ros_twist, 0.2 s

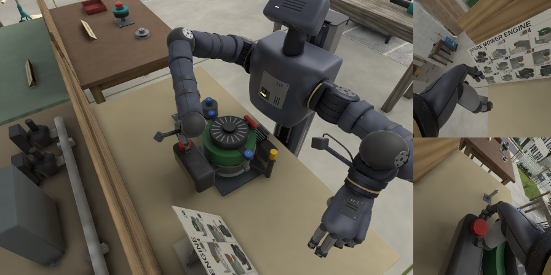R 497 -71 934, 0 0 -100, -29 -96 0, 53, tips 15 13 124, 23 80 126, 6 81 126, -10 41 61, -22 40 55. L 460 440 1072, 0 0 -100, -96 -29 0, 63, tips 15 -8 124, 24 -85 125, 6 -85 125, -10 -40 66, -21 -39 60. Base. Camera 764 448 1639, -37 -53 -76, -78 62 -4

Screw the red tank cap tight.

right_twist: {linear: {x: 0.002, y: -0.001, z: 0.008}, angular: {x: 0.00, y: 0.00, z: 1.00}}
right_gripper: {position: 0.053}
right_thumb: {thumb_x: 0.000, thumb_y: 0.000, thumb_z: 0.000}
right_index: {index_x: 0.000, index_y: 0.000, index_z: 0.000}
right_middle: {middle_x: 0.000, middle_y: 0.000, middle_z: 0.000}
right_ring: {ring_x: 0.000, ring_y: 0.000, ring_z: 0.000}
right_little: {little_x: 0.000, little_y: 0.000, little_z: 0.000}
left_twist: {linear: {x: 0.000, y: 0.000, z: 0.000}, angular: {x: 0.00, y: 0.00, z: 0.00}}
left_gripper: {position: 0.063}
left_thumb: {thumb_x: 0.000, thumb_y: 0.000, thumb_z: 0.000}
left_index: {index_x: 0.000, index_y: 0.000, index_z: 0.000}
left_middle: {middle_x: 0.000, middle_y: 0.000, middle_z: 0.000}
left_ring: {ring_x: 0.000, ring_y: 0.000, ring_z: 0.000}
left_little: {little_x: 0.000, little_y: 0.000, little_z: 0.000}
cmd_vel: {linear: {x: 0.000, y: 0.000}, angular: {z: 0.00}}
